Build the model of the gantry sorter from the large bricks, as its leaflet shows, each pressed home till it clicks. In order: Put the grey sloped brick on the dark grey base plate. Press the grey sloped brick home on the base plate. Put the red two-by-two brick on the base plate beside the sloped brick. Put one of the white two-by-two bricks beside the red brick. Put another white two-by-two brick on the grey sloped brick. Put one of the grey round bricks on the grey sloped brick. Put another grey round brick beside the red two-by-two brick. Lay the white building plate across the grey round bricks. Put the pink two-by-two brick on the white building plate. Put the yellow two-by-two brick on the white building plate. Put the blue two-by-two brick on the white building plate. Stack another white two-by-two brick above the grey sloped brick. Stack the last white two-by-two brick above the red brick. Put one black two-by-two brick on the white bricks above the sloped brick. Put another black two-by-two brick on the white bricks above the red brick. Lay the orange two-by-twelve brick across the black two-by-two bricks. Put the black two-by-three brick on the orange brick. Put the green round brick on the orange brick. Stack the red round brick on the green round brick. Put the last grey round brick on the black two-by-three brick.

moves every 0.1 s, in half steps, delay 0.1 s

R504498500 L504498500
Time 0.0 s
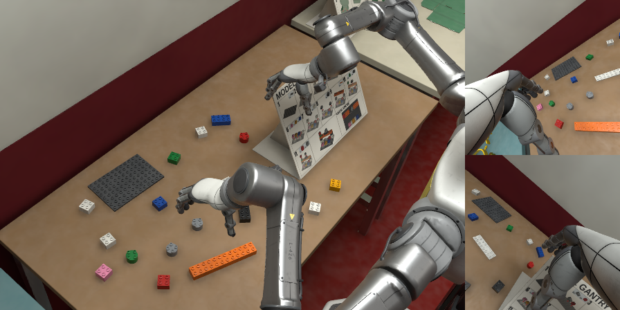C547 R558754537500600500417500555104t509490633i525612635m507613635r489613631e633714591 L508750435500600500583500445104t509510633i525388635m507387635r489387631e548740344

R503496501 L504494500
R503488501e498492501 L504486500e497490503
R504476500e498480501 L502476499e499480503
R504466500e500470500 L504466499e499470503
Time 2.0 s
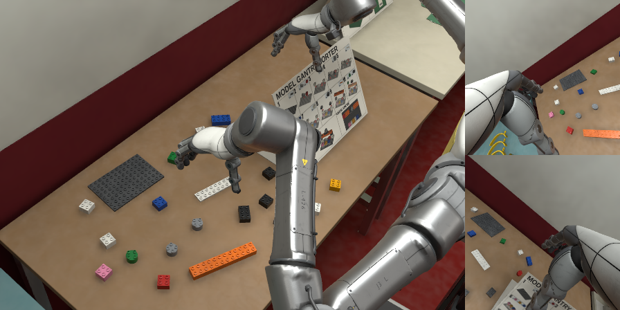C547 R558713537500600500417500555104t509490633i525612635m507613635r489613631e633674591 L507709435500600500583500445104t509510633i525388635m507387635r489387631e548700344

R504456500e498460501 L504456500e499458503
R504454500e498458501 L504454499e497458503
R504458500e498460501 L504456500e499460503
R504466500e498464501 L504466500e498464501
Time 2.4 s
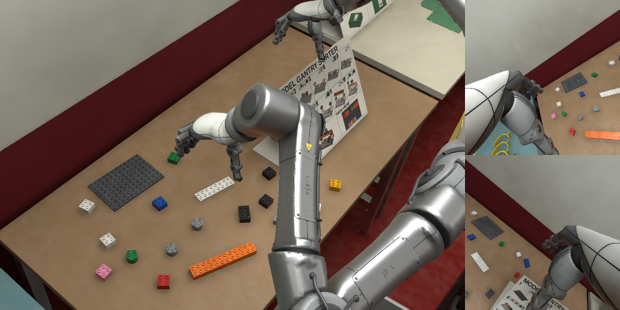C547 R558704537500600500417500555104t509490633i525612635m507613635r489613631e633665591 L507700435500600500583500445104t509510633i525388635m507387635r489387631e548690344

R504476500e498476501 L504476500e498476501
R503486501e497488499 L504486500
hold
hold
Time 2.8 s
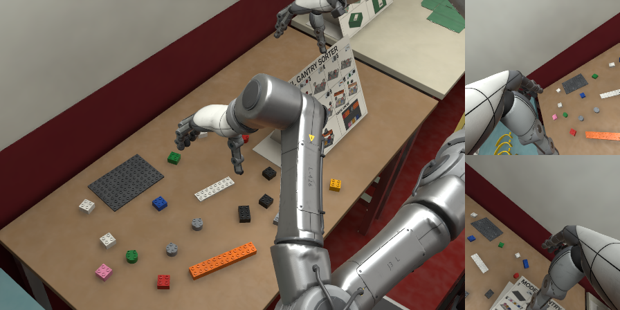C547 R558701537500600500417500555104t509490633i525612635m507613635r489613631e633661591 L508697435500600500583500445104t509510633i525388635m507387635r489387631e548687344

R504498500
hold
hold
B500503497
B500510488
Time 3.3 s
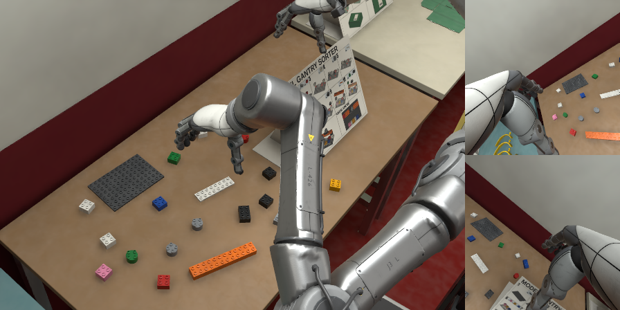C547 R558701537500600500417500555104t509490633i525612635m507613635r489613631e634661591 L508697435500600500583500445104t509510633i525388635m507387635r489387631e547687344

B500520477
B500530466
B501539455
B501546446
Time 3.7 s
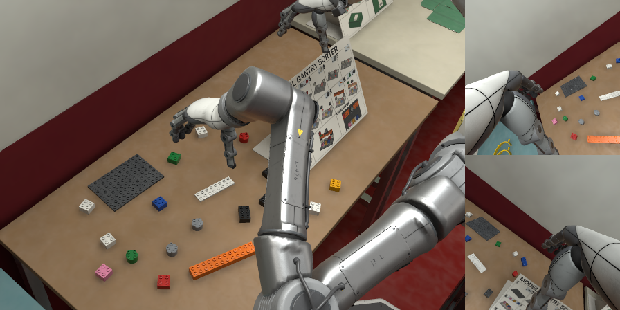C547 R560701538500600500420500561104t509490633i525612635m507613635r489613631e638661586 L503697440500600500580500440104t509510633i525388635m507387635r489387631e537687345

B502551440
B502556435
L503498501 B503559431
B503559431
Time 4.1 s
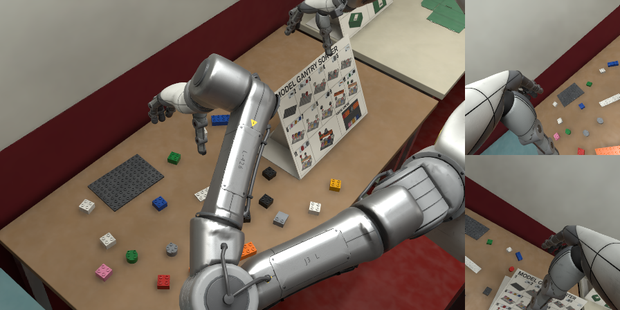C547 R564701538500600500434500576104t509490633i525612635m507613635r489613631e653661567 L489697453500600500566500425104t509510633i525388635m507387635r489387631e499687356

B503558432
B502556435
R506498500 B501551441
B501544448
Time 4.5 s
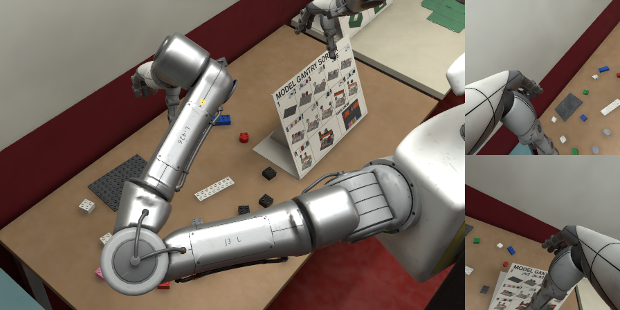C547 R568701537500600500451500587104t509490633i525612635m507613635r489613631e661661549 L477697469500600500549499413104t509510633i525388635m507387635r489387631e469687372

B501536457
B500528468
B500518480
B500508491
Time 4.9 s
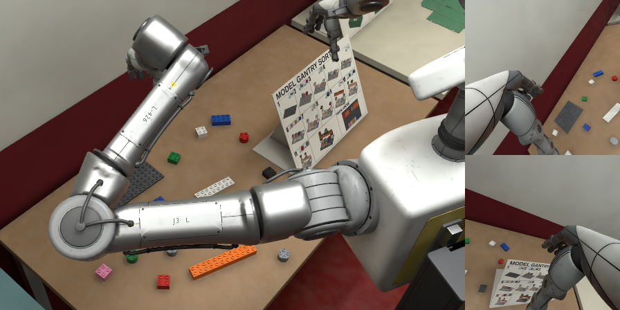C547 R571701536500600500461500592104t509490633i525612635m507613635r489613631e665661539 L472697480500600500539499408104t509510633i525388635m507387635r489387631e455687382

hold
hold
hold
hold
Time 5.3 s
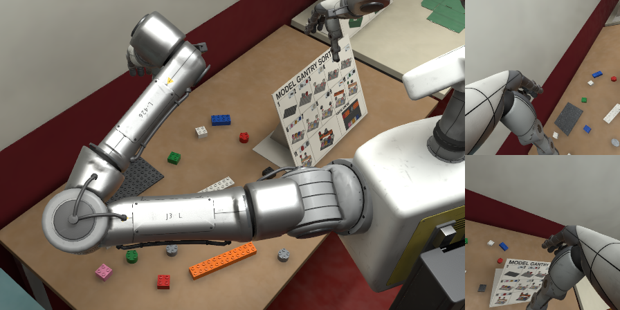C547 R572701536500600500462500593104t509490633i525612635m507613635r489613631e665661538 L473697480500600500538500407104t509510633i525388635m507387635r489387631e454687382

hold
E507500
E528500
E554501
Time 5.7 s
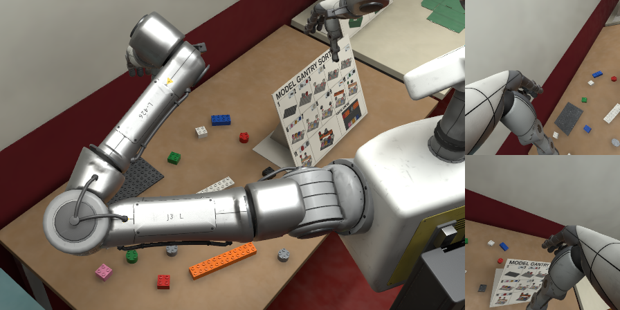C547 R571701536500600500462500593104t509490633i525612635m507613635r489613631e664661539 L472697480500600500538500408104t509510633i525388635m507387635r489387631e454687382

E571501
E568501
L503498497 E545500
hold
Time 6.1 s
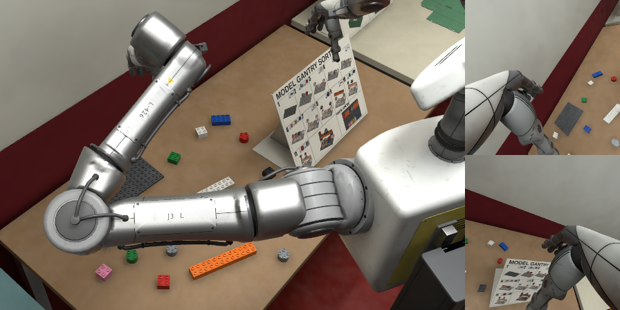C547 R572701536500600500462500593104t509490633i525612635m507613635r489613631e664661538 L473697480500600500538500408104t509510633i525388635m507387635r489387631e455687382

hold
hold
hold
hold
hold
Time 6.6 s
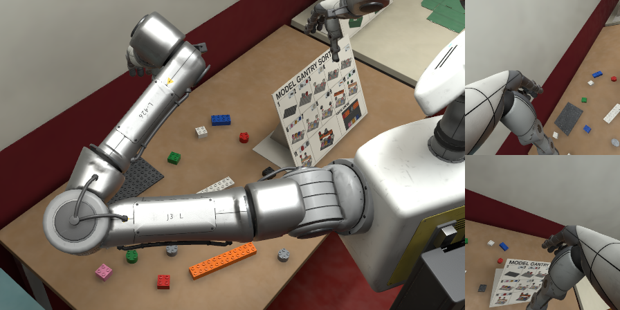C547 R572701536500600500462500593104t509490633i525612635m507613635r489613631e664661538 L473697480500600500538500408104t509510633i525388635m507387635r489387631e455687382

hold
Li498500500m499509500r500503500
Li496500500m499532493r499526500
Li493500500m499556471r499558481
Li494500500m501549453r500561454
Lm503527457r501535447
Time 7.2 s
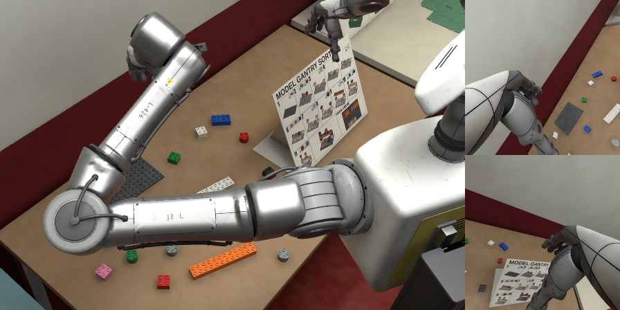C547 R571701536500600500462500593104t509490633i525612635m507613635r489613631e664661539 L472697480500600500538500408081t509510633i519388635m504437615r487436620e455687382

Lm502508477r501511467
Lm500502492r501502488
Lm500501497r501500494
hold
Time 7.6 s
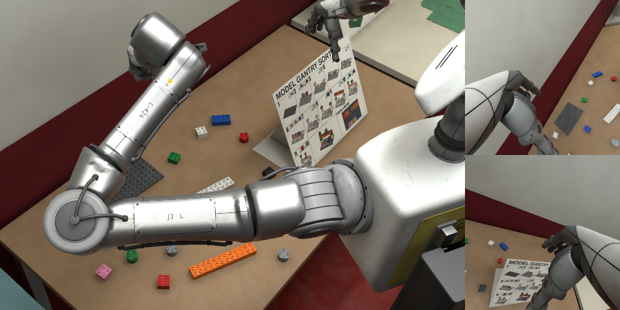C547 R571701536500600500462500593104t509490633i525612635m507613635r489613631e664661539 L472697480500600500538500408074t509510633i517388634m507453582r489458576e455687382

L504502499t500496500i499506501r500499497
L508522504500504500500t501493501i499510501
L514546512500510500500t502491501i500511501
L524564530500520500500t501490500i500510500
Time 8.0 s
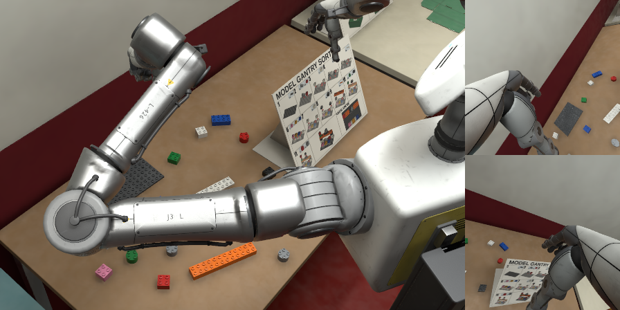C547 R572701536500600500462500593104t509490633i525612635m507613635r489613631e664661539 L473700481500600500536500407063t510504634i516396635m507453580r489456572e455690383

L536574543500530500500t502490500i500510500
L545568549501536502500t502490500i500510500
L550560545501538502500t502490500i500510500
L551552540502538499500t502490500i500511500
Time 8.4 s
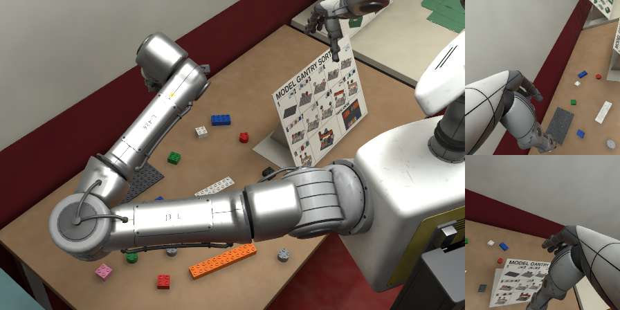C547 R571701536500600500462500593104t509490633i525612635m507613635r489613631e664661539 L480716491500600499514499401044t512491634i516410635m507453580r489456572e455701391

L549546534502538499500t502490500i500505500
L548544529503538500500t500498500i500504500
L549542527503538500500t500499500
L549542524502538499500t500499500
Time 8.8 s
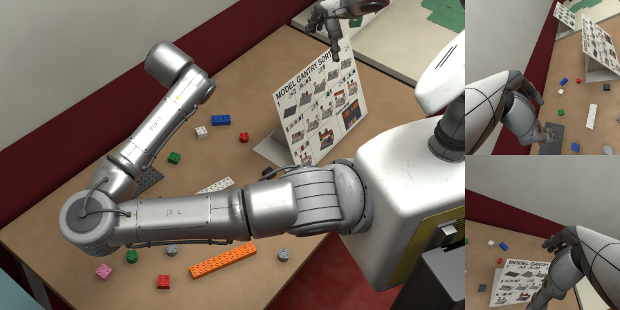C547 R572701536500600500462500593104t509490633i525612635m507613635r489613631e664661538 L489725498500600499489499401031t513482634i516417635m507453580r489456572e456708397

L551540523500538500500t500497500
L551538520500538500500t500498500i500504500
L549536517502538499500t500491499i501511499m500500498r500500498
L550536511502538499500t500499500i500501500m500499500r500501500
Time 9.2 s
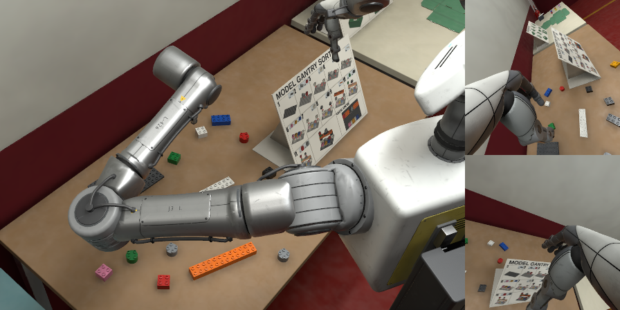C547 R571701536500600500462500593104t509490633i525612635m507613635r489613631e664661538 L501736504499600499457499410027t513480634i516421635m507453580r489456571e458716406

L551536510500538500500i500496500m500500501e515532538
L550536508500536500500m500500501r500500501e518532539
L549534507500536500500
L550534504500538500500
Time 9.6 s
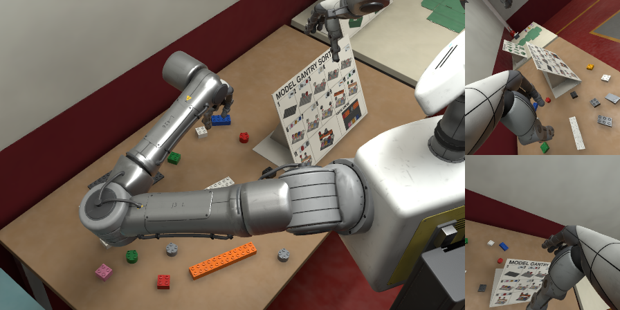C547 R571701536500600500462500593104t509490633i525612635m507613635r489613631e664661539 L511744506499600499434499425027t514480634i517420635m507453580r489457571e462722413

L552536500500538500500
L552536497502538499500
L549534497502538499500
L550534494499538498500
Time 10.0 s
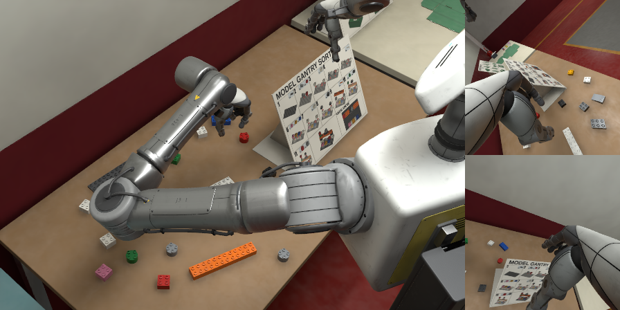C547 R572701536500600500462500593104t509490633i525612635m507613635r489613631e664661539 L520752506499600500417499445027t514480634i517419635m507453580r489457572e464725418

L550536491500538500500
L551538488500536500500
L553538484500536500500
L552540483500538500500
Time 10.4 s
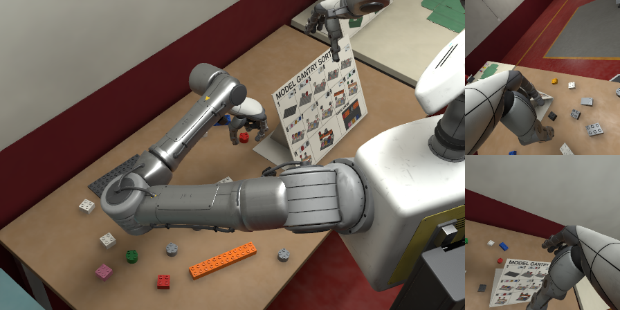C547 R572701536500600500462500593104t509490633i525612635m507613635r489613631e664661539 L532761505500600500403500474027t514480634i517419635m507453580r489457572e469730427

L552542480500538500500
L553544477500538500500
L552548473500538500500
L551556468500536500500
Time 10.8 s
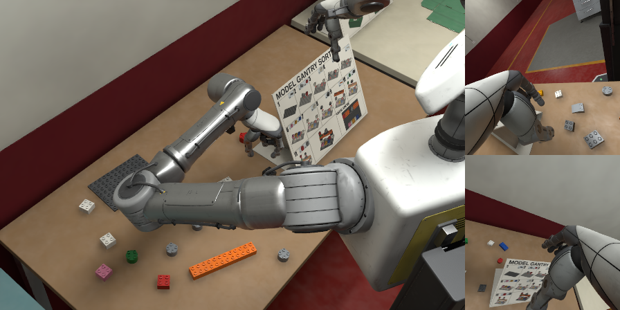C547 R572701536500600500462500593104t509490633i525612635m507613635r489613631e664661539 L543771500500600500400500503027t514480634i517419635m507453580r489457572e474735432

L552564466500536500500
L549574462500536500500
L546586462500534500500
L537594466500526500500
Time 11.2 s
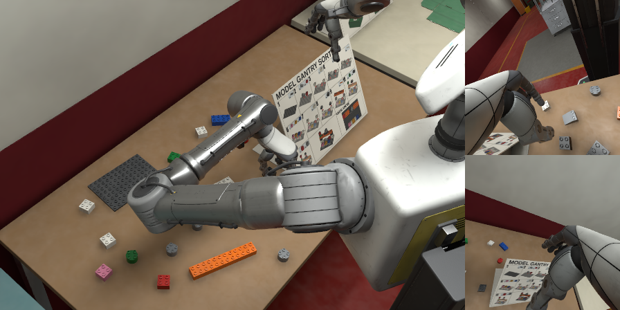C547 R572701536500600500462500593104t509490633i525612635m507613635r489613631e664661539 L554787493500600500405500530027t514480634i517419635m507453580r489457572e481743434

L528596470500518500500
L516588478500510500500
L507572490501506502500e525532490
L504548495
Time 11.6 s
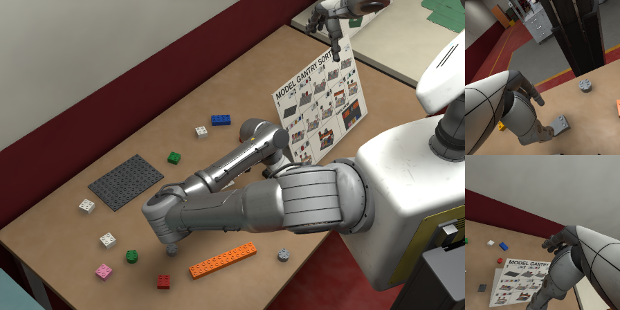C547 R572701536500600500462500593104t509490633i525612635m507613635r489613631e664661539 L559807488500600499409500542027t514480634i517419635m507453580r489457572e488751432

L502528496
L500512497
hold
L502498499
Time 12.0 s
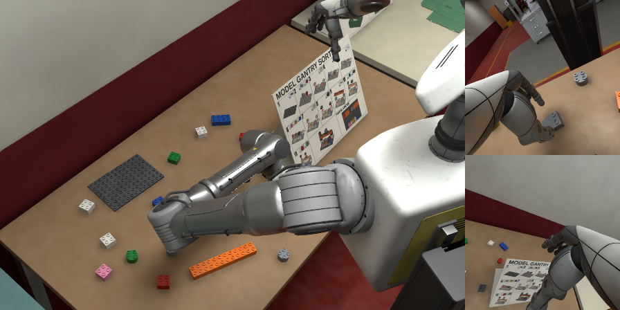C547 R572701536500600500462500593104t509490633i525612635m507613635r489613631e664661538 L559813488499600500409500542027t514480634i517419635m507453580r489457572e489753431

hold
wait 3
L502496496
hold
hold
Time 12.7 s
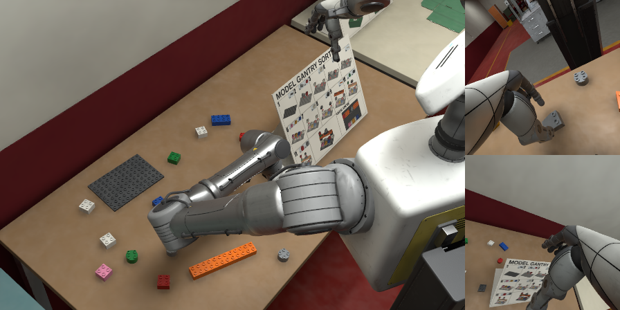C547 R572701536500600500462500593104t509490633i525612635m507613635r489613631e664661538 L560812488499600500409499542027t514480634i517419635m507453580r489457572e489753431

hold
L498522501t501495500i500503500
L497542502500502500500t501494500i500504500
L497542500t501494500i500504500
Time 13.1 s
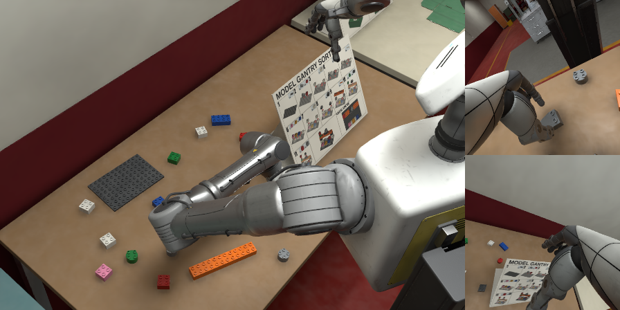C547 R572701536500600500462500593104t509490633i525612635m507613635r489613631e664661538 L559816488499600500409500542024t514477634i517421635m507453580r489457572e489753431

L499530498t501496500i500504500
L502514499t501496500i500504500
Li499504500
Lt500496500i499504500
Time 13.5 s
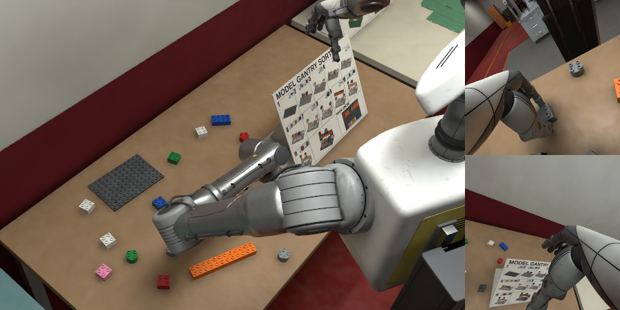C547 R572701536500600500462500593104t509490633i525612635m507613635r489613631e664661538 L559821488499600500410500543016t515472634i517426636m507453580r489457572e491755431

Lt501493498i501507498
Lt502477493i504523493m500500497r500500497
Lt504463484i506536484
Lt504460482i506539481m500500496r500500497
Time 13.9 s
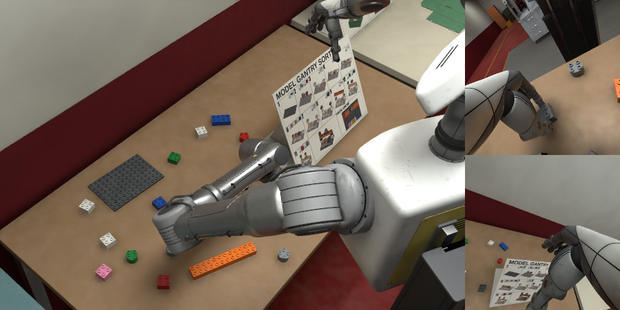C547 R572701536500600500462500593104t509490633i525612635m507613635r489613631e664661538 L559821488499600500410500543012t515469634i518428635m507453578r489457569e491755431

Lt505460482i506540481m500500497r500500497
Lt505461482m500500497r500500497
Lt504461482m500500497r500500497
L500494497t504461482m500500497r500499497
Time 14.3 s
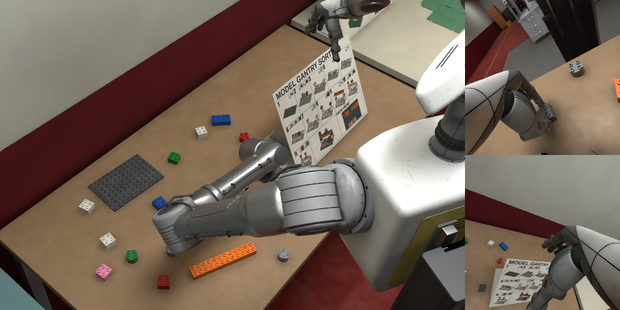C547 R572701536500600500462500593104t509490633i525612635m507613635r489613631e664661538 L559821488499600500410500543012t516468634i516428635m507453574r489457565e491755431

L499474498500498500500t504461482m500500497r500499497
L493450500500492500500t504461482m500500497r500499497
L476434505500480500500t504461482m500500497
L461430511500470500500t504461482m500499498r500499498
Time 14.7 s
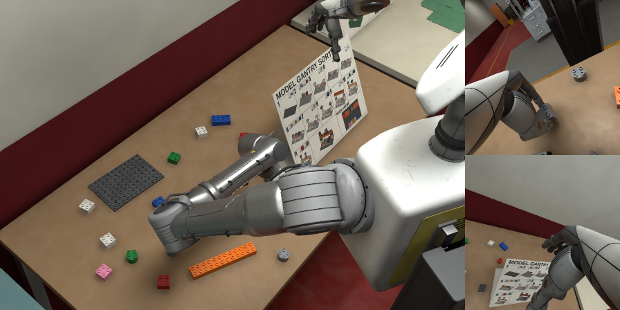C547 R572701536500600500462500593104t509490633i525612635m507613635r489613631e664661538 L557812489499600500407499536012t515468634i516428635m507453570r489455562e487752429

L454444511500464497500t504461482m500499498
L452460512499462498500t504461482m500499499r500498499
L452472512500462500500t504461482
L452478512500462500500t504461482
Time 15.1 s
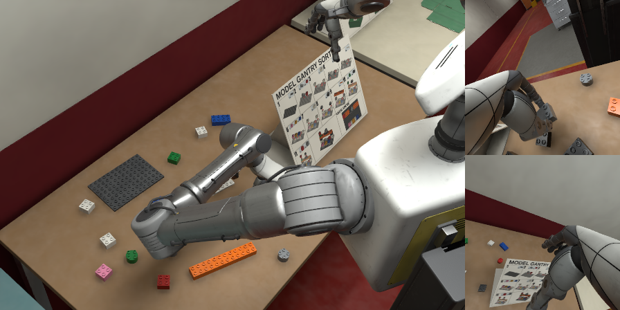C547 R572701536500600500462500593104t509490633i525612635m507613635r489613631e664661538 L546802492500600500400500510012t515468634i516428635m507452568r489453560e480748422

L452482512500462500500t504461482
L453484514501462502500t504461482
L455488513501462502500t504461482
L454490511502462499500t504461482
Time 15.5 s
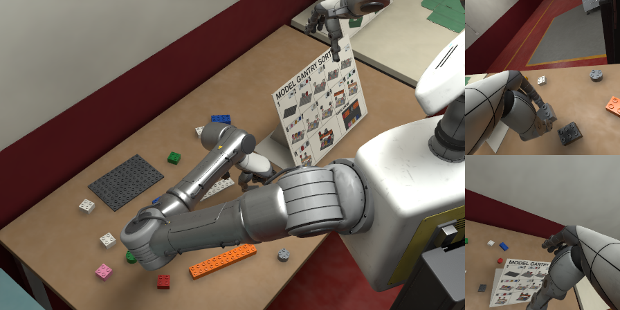C547 R572701536500600500462500593104t509490633i525612635m507613635r489613631e664661538 L536799495500600500402500480012t515468634i516428635m507452568r489453560e476746413

L454492511502462499500t503461482
L452492512501462502500t503461482
L455492513501462502500t503461482e502506472
L455492513501462502500t503461482e503508473
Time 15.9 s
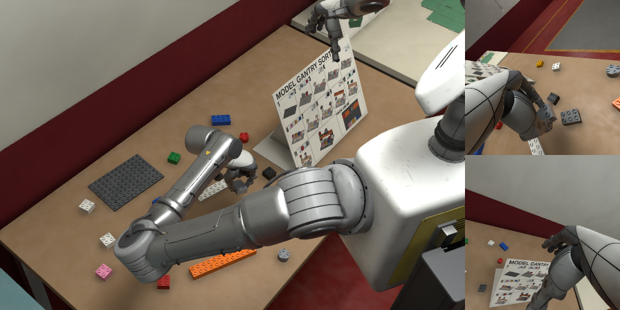C547 R572701536500600500462500593104t509490633i525612635m507613635r489613631e664661538 L525798498500600500412500453012t515468634i516428635m507452568r489453560e475746406

L455494513500462500500t503461482e504508478
L455496513500462500500t503461482
L455496513501462502500t503461482
L455498513501464502500t503461482
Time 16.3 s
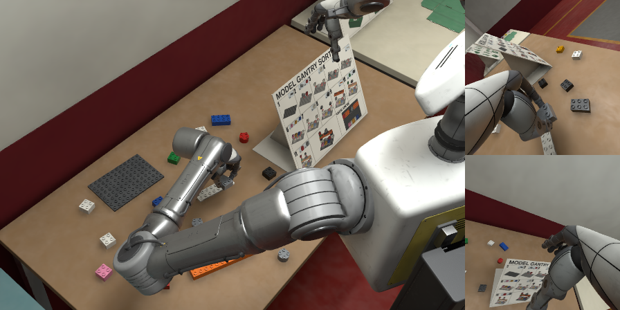C547 R572701536500600500462500593104t509490633i525612635m507613635r489613631e664661538 L514797501500600500429500430012t515468634i516428635m507452568r489453560e476748400

L455496513501464502500t503461482
L455496513501462502500t503461482
L455498513501462502500t503461482
L455500513501462502500t503461482i507540480
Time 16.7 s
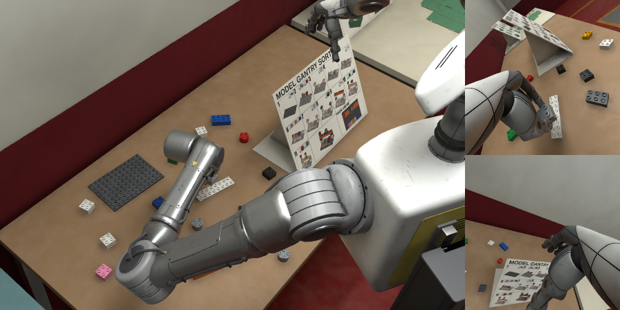C547 R572701536500600500462500593104t509490633i525612635m507613635r489613631e664661538 L504797504500600500451500413012t515468634i516428635m507452568r489453560e478750397

L455500513501462502500t503461482
L456498514501462502500t503461482
L455500513501462502500t503461482
L455502513500462503500t503461482
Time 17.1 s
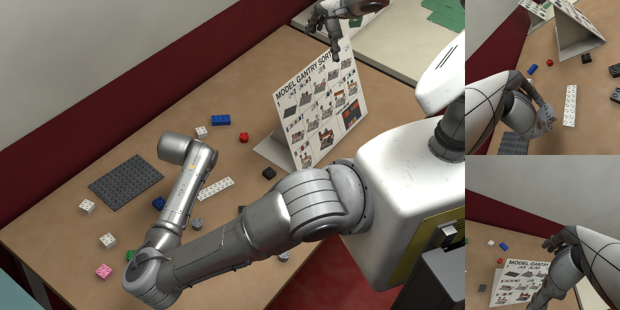C547 R572701536500600500462500593104t509490633i525612635m507613635r489613631e664661538 L493797507500600500478500402012t515468634i518428635m507452568r489453560e481754396

L456502514500462503500t503461482
L456502514501462502500t503461482
L456502514501462502500t503461482
L457504511500462503500t503461482
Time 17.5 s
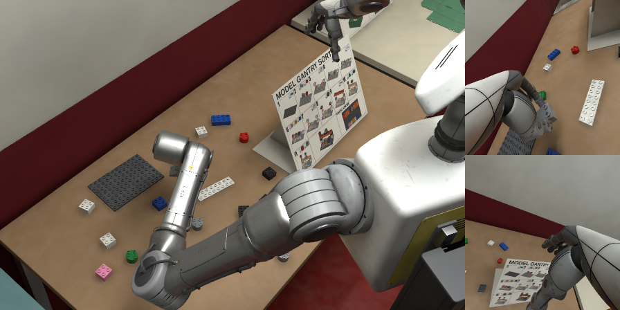C547 R572701536500600500462500593104t509490633i525612635m507613635r489613631e664661538 L483798510500600500507500400012t515468634i518428635m507452568r489453560e486758398

L455504513500462503500t503461482
L456506514500462503500t503461482
L456508514500462503500t503461482
L456510514500462503500t503461482
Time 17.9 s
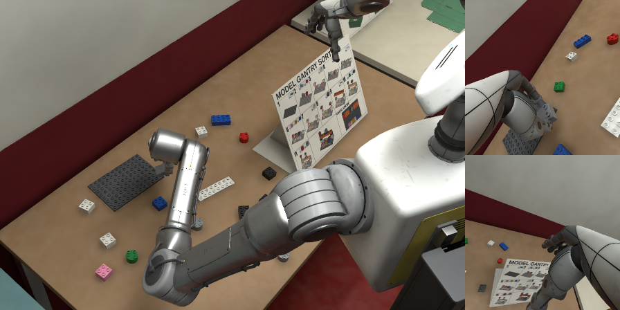C547 R572701536500600500462500593104t509490633i525612635m507613635r489613631e664661538 L472800513500600500535500406012t515468634i518428635m507452568r489453560e491762403

L456514514500462503500t503461482
L456516514502462503500t503461482
L456522514501462504500t503461482
L458532513500464503500t503461482
